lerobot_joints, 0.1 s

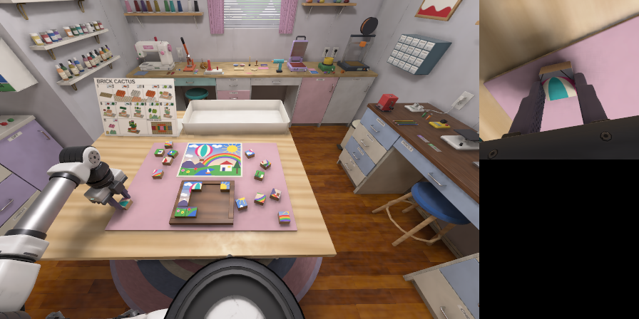R joints -95 85 86 94 95 94 106, 603 403 39, 0 0 -100, 97 -25 0, 35. Torso joints 647. Base. Camera 251 -5 581, 70 -5 -71, -7 -100 0
{"j1.pos": -95.0, "j2.pos": 84.9, "j3.pos": 86.0, "j4.pos": 94.1, "j5.pos": 94.5, "j6.pos": 94.3, "j7.pos": 105.6, "grip.pos": 32, "t1.pos": 647.3, "forward.pos": 0.0, "left.pos": 0.0, "turn_left.pos": 0.0}

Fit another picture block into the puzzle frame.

{"j1.pos": -94.9, "j2.pos": 85.9, "j3.pos": 85.0, "j4.pos": 94.6, "j5.pos": 93.5, "j6.pos": 95.2, "j7.pos": 104.0, "grip.pos": 27, "t1.pos": 647.4, "forward.pos": -0.1, "left.pos": 0.0, "turn_left.pos": 0.0}
